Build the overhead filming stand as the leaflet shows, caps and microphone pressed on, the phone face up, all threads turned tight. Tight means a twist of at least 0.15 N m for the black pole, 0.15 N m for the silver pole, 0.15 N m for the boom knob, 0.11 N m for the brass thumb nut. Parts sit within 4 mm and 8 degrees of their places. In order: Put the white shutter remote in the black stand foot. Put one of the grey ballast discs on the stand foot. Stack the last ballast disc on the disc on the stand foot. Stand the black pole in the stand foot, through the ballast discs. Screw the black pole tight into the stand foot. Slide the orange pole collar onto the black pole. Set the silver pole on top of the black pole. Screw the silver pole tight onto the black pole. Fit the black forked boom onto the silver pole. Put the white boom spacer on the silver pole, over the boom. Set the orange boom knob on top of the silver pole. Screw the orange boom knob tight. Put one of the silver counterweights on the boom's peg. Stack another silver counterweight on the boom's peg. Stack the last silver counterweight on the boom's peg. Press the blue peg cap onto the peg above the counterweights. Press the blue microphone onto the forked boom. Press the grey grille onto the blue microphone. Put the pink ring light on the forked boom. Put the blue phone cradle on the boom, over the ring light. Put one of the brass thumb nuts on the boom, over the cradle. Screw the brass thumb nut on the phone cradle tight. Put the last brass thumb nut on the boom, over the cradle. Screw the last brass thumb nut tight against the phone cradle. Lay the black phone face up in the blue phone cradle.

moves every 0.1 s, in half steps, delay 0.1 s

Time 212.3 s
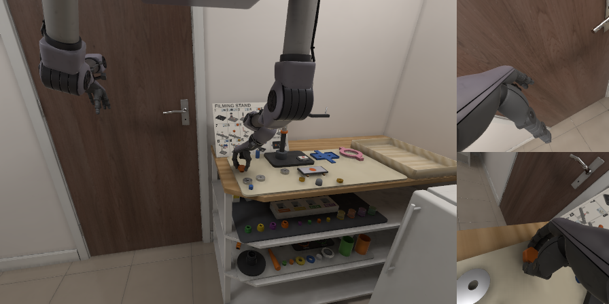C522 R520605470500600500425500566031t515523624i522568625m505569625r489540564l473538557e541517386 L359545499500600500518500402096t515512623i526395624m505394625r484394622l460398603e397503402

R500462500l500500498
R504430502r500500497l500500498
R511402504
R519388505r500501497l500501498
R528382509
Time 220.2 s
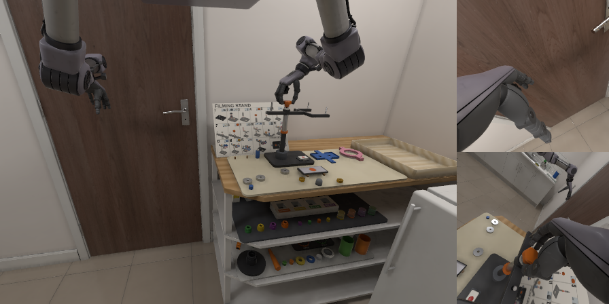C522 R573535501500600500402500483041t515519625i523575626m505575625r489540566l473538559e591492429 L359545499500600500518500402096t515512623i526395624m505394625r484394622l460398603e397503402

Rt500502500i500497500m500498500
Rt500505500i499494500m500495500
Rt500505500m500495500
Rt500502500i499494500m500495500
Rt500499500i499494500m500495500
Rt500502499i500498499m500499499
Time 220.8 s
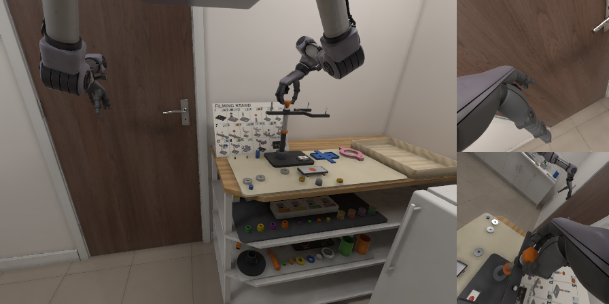C522 R573535501500600500401500483033t515521625i522569626m505570626r489540566l473538559e591492429 L359545499500600500518500402096t515512623i526395624m505394625r484394622l460398603e397503402

Rt501508499i500498499m500498499r500500499l500500499
Rt501513497i500497498m500497498r500500497l500500497
R500500500500506500500t501514498i500494499m500495499
R498500501500538500500r500500497
R498500501500574500500r500500497l500500498
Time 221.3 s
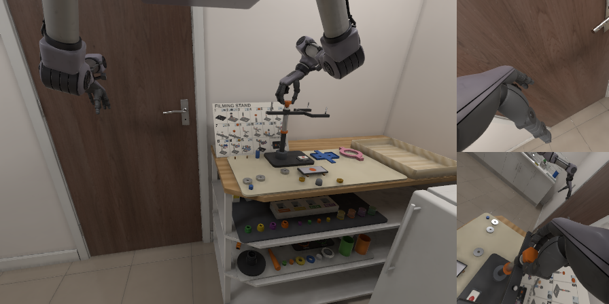C522 R573536501500600500401500484031t515523624i522568625m505569625r489540563l473538557e592492428 L359545499500600500518500402096t515512623i526395624m505394625r484394622l460398603e397503402

R498502501500598500500m500495498l500500498
R498502501502608499500r500500497l500500498
R498502501503610500500r500501497l500501498
R498502501503612500500
R500502503501612502500r500501498l500501498
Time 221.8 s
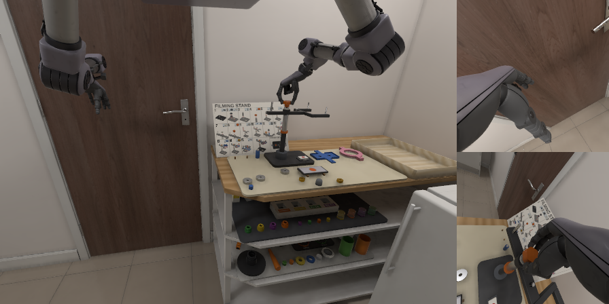C522 R573536501501600499430501571031t514523625i522568626m505569625r488541559l473538554e605490404 L359545499500600500518500402096t515512623i526395624m505394625r484394622l460398603e397503402

R500502503503612500500
R500500503502612499500t502512497r500501498l500501498
R500500503500614497500
R503500503500612497500
R501500502500612497500
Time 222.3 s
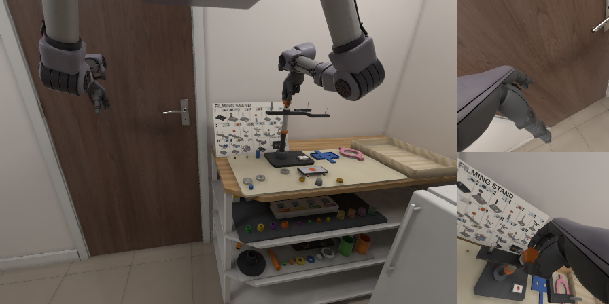C522 R573536502499600500523500597031t514523624i522568626m505569625r488542556l472540551e577510401 L359545499500600500518500402096t515512623i526395624m505394625r484394622l460398603e397503402

R501500502499614498500
R501500502497612497500
R500500500497604497500
R500500500497592497500
R500500500499558498500
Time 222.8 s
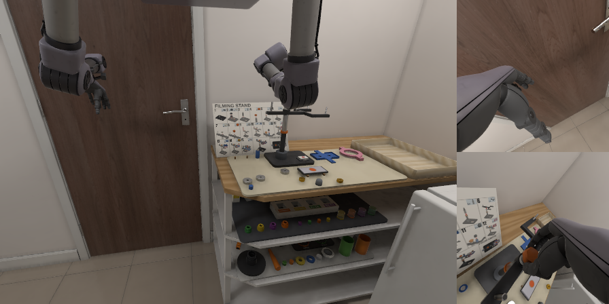C522 R573536502499600501594500535031t514523624i522568626m505569625r488542556l472540551e550513417 L359545499500600500518500402096t515512623i526395624m505394625r484394622l460398603e397503402

hold
hold
hold
Rt502509498i500495498m500496499r500501500
R499500498499492498500t501503500i500498500m500499500r500501500
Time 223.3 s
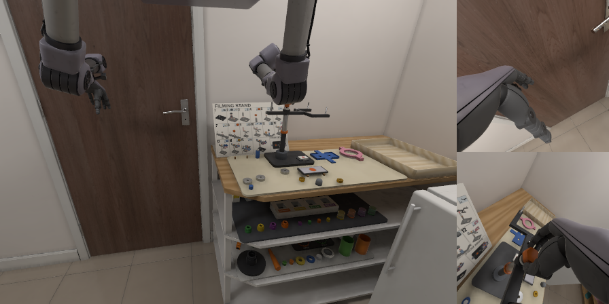C522 R573536502500600501598500518031t514523624i522568626m505569625r488542556l472540551e549513419 L359545499500600500518500402096t515512623i526395624m505394625r484394622l460398603e397503402

R499500498500462500500t500499500i500501500m500501500r500499500
R500500500498428501500r500499500
R500500500498402501500t499499500m500501500
R500500500500392500500t499499500i500501500
R499500498501390502500t499497500i500503500m500503500
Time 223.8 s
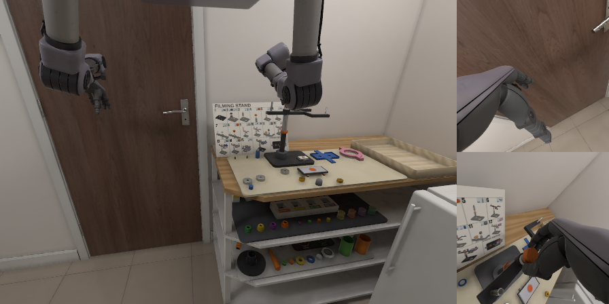C522 R573536502500600499567500574035t514520624i522570626m505571625r488542556l472540551e561514406 L359545499500600500518500402096t515512623i526395624m505394625r484394622l460398603e397503402

R499500498501388502500t500496500i500504500m500503500
R499498498501388502500
R499498498501388502500t501500500i500504500m500502500r500499504l500499503
R499498498500390503500i500502500r500499505l501498505
R502500499500390503500r500499505l501498506
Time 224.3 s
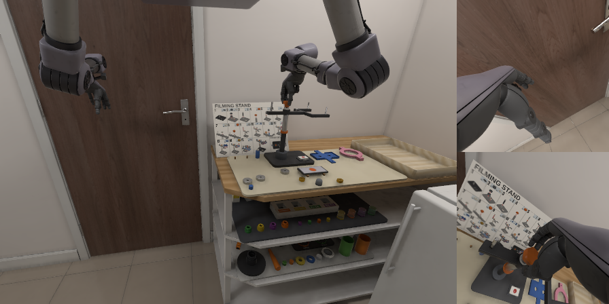C522 R572536501501600500481501598042t514517624i523575626m505574625r488541558l473539553e591502399 L359545499500600500518500402096t515512623i526395624m505394625r484394622l460398603e397503402

R502498499500390503500r500499506l500499505
R503498500500388503500r500499505
R503498500498388504500l500500502
R502496499498388504500r500500502
R500496500498396501500
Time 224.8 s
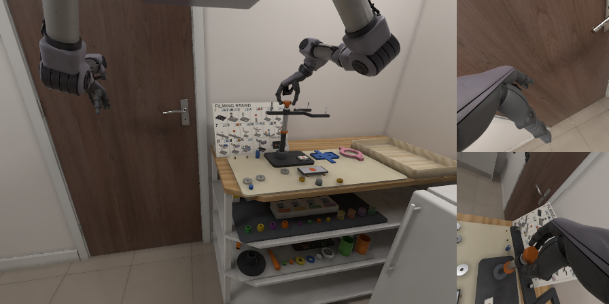C522 R573536501500600500403500526041t515518624i523575626m505575625r489540566l473538559e601490417 L359545499500600500518500402096t515512623i526395624m505394625r484394622l460398603e397503402

R500498500498408501500
R498498501498442501500
hold
hold
R502500499
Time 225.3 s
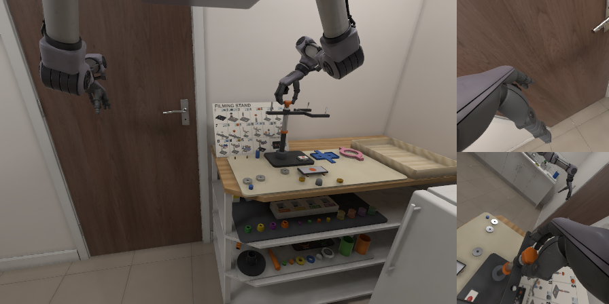C522 R573536501499600501402500482041t515518624i523575626m505575625r489540566l473538559e591492429 L359545499500600500518500402096t515512623i526395624m505394625r484394622l460398603e397503402

hold
hold
hold
R502500499
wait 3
Rt500504500i500495500m500497500
Rt500505500i499494500m500495500
Rt500505500i499494500m500495500
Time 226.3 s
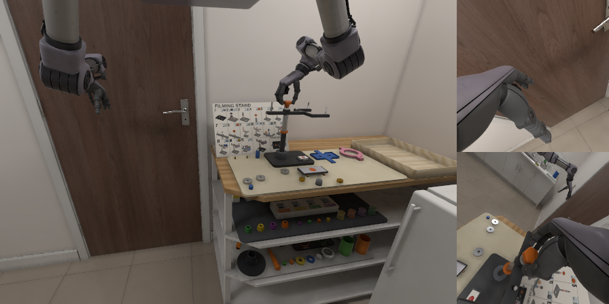C522 R573536501500600500401500483038t515520624i523573626m505573625r489540566l473538559e591492429 L359545499500600500518500402096t515512623i526395624m505394625r484394622l460398603e397503402

Rt500499500i499493500m500495500
Rt500499500i500498500m500495500
Rt500503499i500497499m500499499
Rt501510498i500497498m500499499r500500499l500500499
Rt501514497i500494498m500497498r500500497l500500497
R501500502500520500500t501513498m500495499
